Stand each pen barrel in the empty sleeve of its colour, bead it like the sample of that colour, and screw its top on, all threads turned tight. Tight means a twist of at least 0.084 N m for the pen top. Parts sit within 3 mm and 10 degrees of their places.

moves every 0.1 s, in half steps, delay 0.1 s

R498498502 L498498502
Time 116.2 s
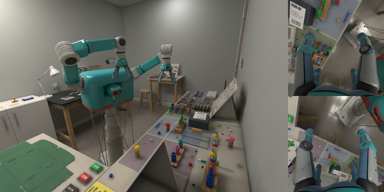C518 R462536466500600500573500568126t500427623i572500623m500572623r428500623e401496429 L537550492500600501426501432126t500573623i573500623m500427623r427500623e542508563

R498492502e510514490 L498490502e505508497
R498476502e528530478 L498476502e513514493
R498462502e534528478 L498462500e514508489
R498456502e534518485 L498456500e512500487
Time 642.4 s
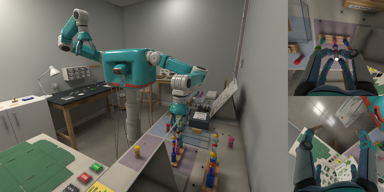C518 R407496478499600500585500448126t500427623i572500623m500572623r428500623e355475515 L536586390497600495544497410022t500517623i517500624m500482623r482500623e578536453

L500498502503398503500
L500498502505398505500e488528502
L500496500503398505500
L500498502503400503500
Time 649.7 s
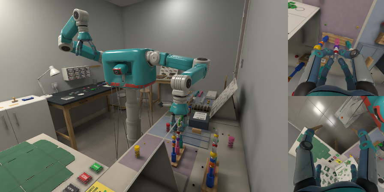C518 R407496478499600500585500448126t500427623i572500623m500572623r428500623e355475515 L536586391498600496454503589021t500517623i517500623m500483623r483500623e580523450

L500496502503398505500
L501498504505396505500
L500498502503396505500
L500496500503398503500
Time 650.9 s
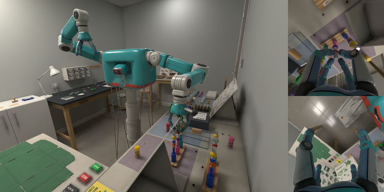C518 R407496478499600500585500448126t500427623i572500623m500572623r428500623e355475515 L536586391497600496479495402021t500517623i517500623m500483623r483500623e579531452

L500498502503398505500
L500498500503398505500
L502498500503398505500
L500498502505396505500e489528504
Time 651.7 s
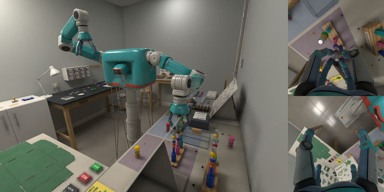C518 R407496478499600500585500448126t500427623i572500623m500572623r428500623e355475515 L536586390497600495598502480021t500517623i517500623m500483623r483500623e576541453

L500498500503424503500e486524503
L500498500500450502500
L500496502500478502500
hold
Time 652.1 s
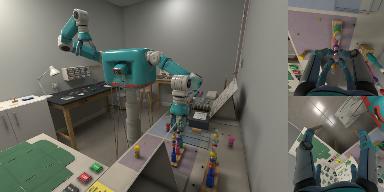C518 R407496478499600500585500448126t500427623i572500623m500572623r428500623e355475515 L536586390498600495593504536021t500517623i517500623m500483623r483500623e573546454

L500498502
L500498502500500500500
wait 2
Lt500495500i495500500m500504500r505500500
hold
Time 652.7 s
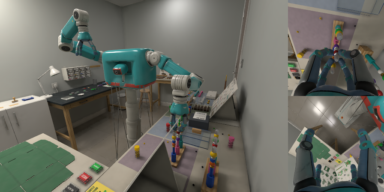C518 R407496478499600500585500448126t500427623i572500623m500572623r428500623e355475515 L536586391497600495592504538021t500517623i517500623m500483623r483500623e573546454

Lt500495500i495500500m500504500r506500500
Lt500495500i495500500m500505500r506500500
Lt500495500i495500500r506500500
Li499500500m500505500r501500499
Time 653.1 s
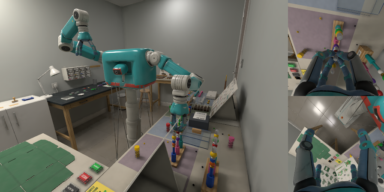C518 R407496478499600500585500448126t500427623i572500623m500572623r428500623e355475515 L536586391497600495592504538010t500511624i512500624m500488623r489500624e573546454

Lt500493496i489500494m500511494r512500493
Lt500485490i477500485m500522485r523500484
Lt500478483i469500475m500530475r531500475
Lt500479485i471500477m500528478r530500477
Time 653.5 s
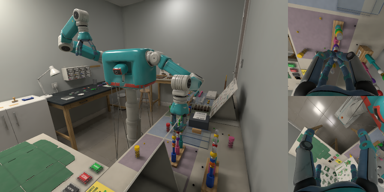C518 R407496478499600500585500448126t500427623i572500623m500572623r428500623e355475515 L536586390497600495592504538006t500509623i510500623m500490623r490500623e573546454

hold
Lt500480486
hold
L500498502
L498498502
L495498505
L493498506500510500500
L497498503500534498500
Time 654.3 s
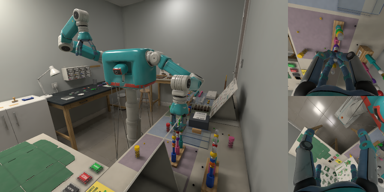C518 R407496478499600500585500448126t500427623i572500623m500572623r428500623e355475515 L535586391497600495592504538005t500509623i510500622m500490622r491500623e573546454

L500498502497552497500
L500498502498556498500
L500498502498556498500
L500496500497556497500
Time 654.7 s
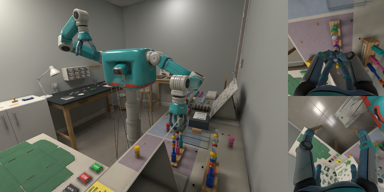C518 R407496478499600500585500448126t500427623i572500623m500572623r428500623e355475515 L535587391498600496600503506005t500509623i510500622m500490622r491500623e575543454

L500496502497556497500
L500498502498556498500
L500496502500556498500
L500496502500556498500e501492496
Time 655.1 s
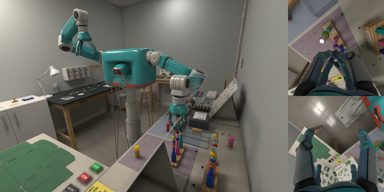C518 R407496478499600500585500448126t500427623i572500623m500572623r428500623e355475515 L535587391498600495593500464005t500509623i510500622m500490622r491500623e577540453

L498496502498558498500
L498496502497558497500
L498496502497556497500
L498496502498556498500
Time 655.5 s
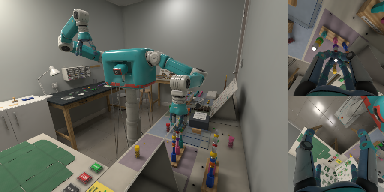C518 R407496478499600500585500448126t500427623i572500623m500572623r428500623e355475515 L535587391498600496569498427005t500509623i510500622m500490622r491500623e577537453

L501496504498558498500
L501496504498558498500
L498496502498556498500
L498496502497556497500
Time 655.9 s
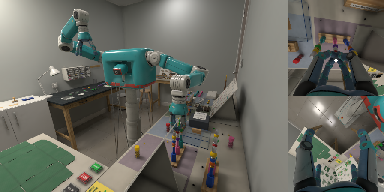C518 R407496478499600500585500448126t500427623i572500623m500572623r428500623e355475515 L535587391497600495531496405005t500509623i510500622m500490622r491500623e578534452

L498496502497556497500
L500496502498556498500e502496500
L500496502498556498500
L500496502498558498500
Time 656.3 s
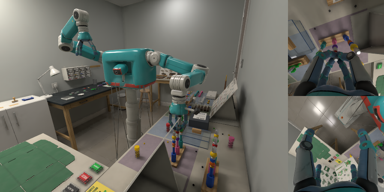C518 R407496478499600500585500448126t500427623i572500623m500572623r428500623e355475515 L535587391497600495489495401005t500509623i510500622m500490622r491500623e579532452

L500496502497558497500
L500496502497556497500
L500496502498556498500
L500496502498556498500
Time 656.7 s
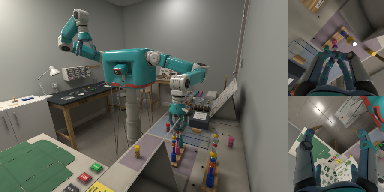C518 R407496478499600500585500448126t500427623i572500623m500572623r428500623e355475515 L535587391497600495448495415005t500509623i510500622m500490622r491500623e579530451

L500496502497556497500
L498496502497558497500t500480485i472500478m500528478r528500478
L499496504500558498500
L498496502498556498500
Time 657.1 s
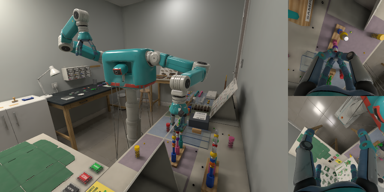C518 R407496478499600500585500448126t500427623i572500623m500572623r428500623e355475515 L535587391498600495417495445005t500509623i510500622m500490622r491500623e580528451

L500496502498556498500e500500500
L499496504498558498500
L497496505498558498500
L499496504497558497500t500480486r527500480
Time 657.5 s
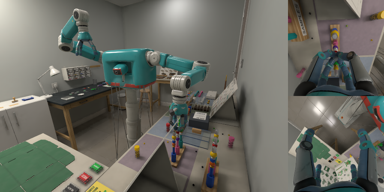C518 R407496478499600500585500448126t500427623i572500623m500572623r428500623e355475515 L535587391497600495401496485005t500509622i510500623m500490622r491500622e580527451

L500496502497556497500
L500496500498556498500
L500496500498556498500
L498496502498558498500
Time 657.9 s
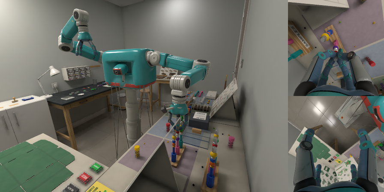C518 R407496478499600500585500448126t500427623i572500623m500572623r428500623e355475515 L535587391497600496404499528005t500509622i510500623m500490622r491500622e580525450

L498496502497558497500
L498496502497556497500i470500477m500529477r526500481
L500498502498556498500
L498498502500558498500
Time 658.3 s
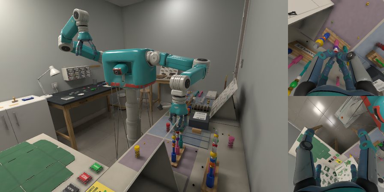C518 R407496478499600500585500448126t500427623i572500623m500572623r428500623e355475516 L535587391498600495425501566005t500508622i511500623m500489622r492500622e580523450

L498496502499558496500
L498496500498558498500e500500500
L497498503498558498500
L497498503498556498500
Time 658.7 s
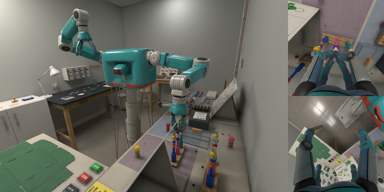C518 R407496478499600500585500448126t500427623i572500623m500572623r428500623e355475516 L535587391498600496460503592005t500507621i511500623m500489623r492500622e580522450

L498496500498556498500t500483488i469500476m501530476
L500496500497556497500
L500498502497546497500
L500498502500524498500
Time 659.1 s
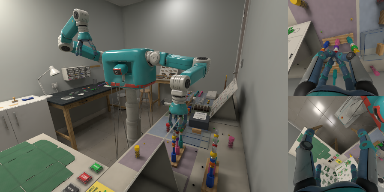C518 R407496478499600500585500448126t500427623i572500623m500572623r428500623e355475515 L535587391497600495502505600005t500507621i511500623m500489622r492500622e580521450

Li470499476m501530476r525499482
Li470499476m501530476r525499482
Li469499476m502530476r525499482
Lt500490494i481499488m501519488r515499491
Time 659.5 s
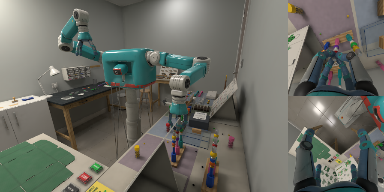C518 R407496478499600500585500448126t500427623i572500623m500572623r428500623e355475515 L535587391498600496513505599005t500507622i511500623m500489622r492500622e580521449

L502496500502498500500t500499499i498500499m500502499r502500499
L503496497506496499500t500501500i501500500m500499500r499500500
L503496497507494496500t500502500i502500500m500498500r498500500
L503498497505496497500t500503499i503500499m500497499r497500499
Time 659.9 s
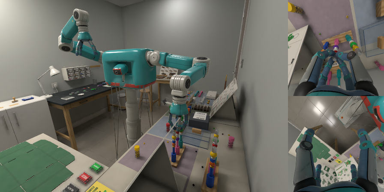C518 R407496478499600500585500448126t500427623i572500623m500572623r428500623e355475515 L535586391498600498511502599009t500509622i513500623m500487623r491500623e579521449

Lt500505500i505500500m500495500r494500500
Lt500506501i504500500r493500500
Lm500498500
Lt500503501m500499500r497500501
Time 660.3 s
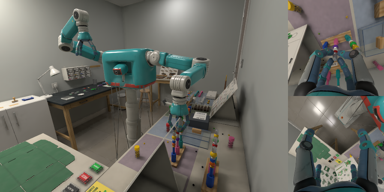C518 R407496478499600500585500448126t500427623i572500623m500572623r428500623e355475515 L536586390500600500509500600019t500515622i517500623m500483623r485500622e578522448

Lt500496501i495500500m500504500r503500501
hold
Lt500495500i495500500m500504500r505500500
Lt500494500i494500500m500505500r506500500
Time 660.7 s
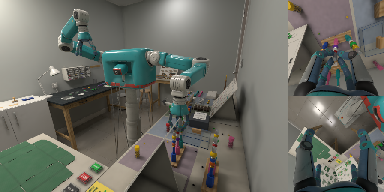C518 R407496478499600500585500448126t500427623i572500623m500572623r428500623e355475515 L536586390500600500509500600014t500513624i514500623m500485623r486500624e578522448

Lt500494500i495500500m500505500r506500500
Lt500496500i494500500m500505500r506500500
Lt500497497i495500497m500504497r505500497
Lt500494495i490500494m500510494r510500494
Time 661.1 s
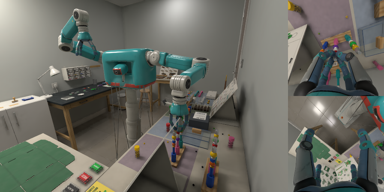C518 R407496478499600500585500448126t500427623i572500623m500572623r428500623e355475515 L536586390500600500509500600009t500509625i511500625m500487624r489500625e578522448

Lt500490494i486500491m500514492r514500491
hold
hold
Lm500514492
Lt500492495
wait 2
Lt500495498i492500496m500508497r508500496
Lt500499500i499500500m500501500r501500500
Lt500501500i501500500m500499500r499500500
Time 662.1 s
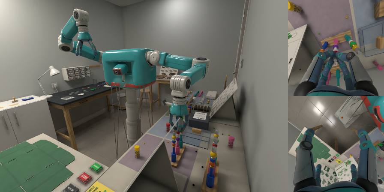C518 R407496478499600500585500448126t500427623i572500623m500572623r428500623e355475515 L536587390500600500509500600007t500508623i510500623m500488623r490500623e578522448

Lt500502500i502500500m500498500r498500500
Lt500504499i503500499m500497499r497500499
Lt500508499i507500499m500493499r493500499
Lt500507500m500494500
Lm500497500
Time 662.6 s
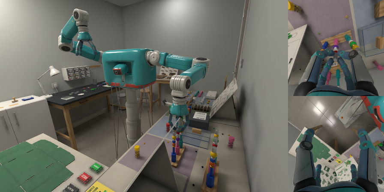C518 R407496478499600500585500448126t500427623i572500623m500572623r428500623e355475515 L536586390500600500509500600019t500515623i515500623m500483623r485500623e578522448

hold
Lt500501500
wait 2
L500470502t500508500i508500500m500493500r492500500
L497444503t500516500i516500500m500484500r484500500
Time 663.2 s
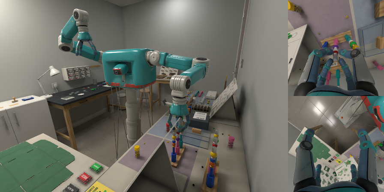C518 R407496478499600500585500448126t500427623i572500623m500572623r428500623e355475515 L536586390500600500509500600024t500518623i519500623m500481623r481500623e578522448

L479438515t500516500i517500500m500484500r483500500
L457446528t500511500
L440454537i506500500r494500500e492498491
L431460543
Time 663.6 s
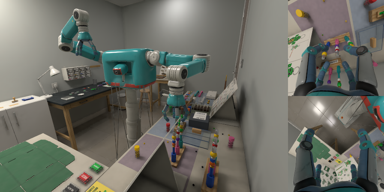C518 R407496478499600500585500448126t500427623i572500623m500572623r428500623e355475515 L531575393500600500509500600056t500535623i535500623m500466623r465500623e579516447

L433464543
L442470537
L455476528
L470482521
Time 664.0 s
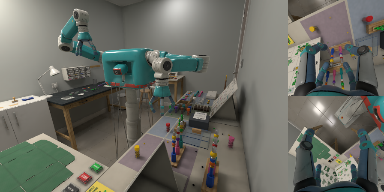C518 R407496478499600500585500448126t500427623i572500623m500572623r428500623e355475515 L516567402500600500509500600060t500537623i537500623m500464623r463500623e575518444

L484490512
hold
hold
hold
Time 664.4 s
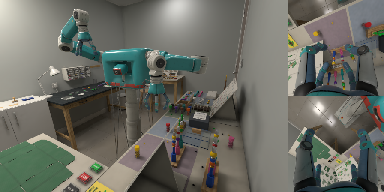C518 R407496478499600500585500448126t500427623i572500623m500572623r428500623e355475515 L512565404500600500509500600060t500537623i537500623m500464623r463500623e573518442

hold
hold
hold
hold
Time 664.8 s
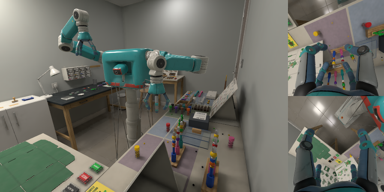C518 R407496478499600500585500448126t500427623i572500623m500572623r428500623e355475515 L512565404500600500509500600060t500537623i537500623m500464623r463500623e573518442

hold
hold
hold
hold
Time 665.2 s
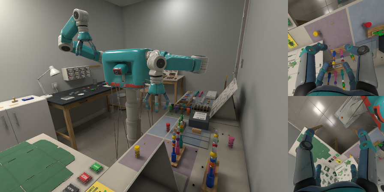C518 R407496478499600500585500448126t500427623i572500623m500572623r428500623e355475515 L512565404500600500509500600060t500537623i537500623m500464623r463500623e573518442

done
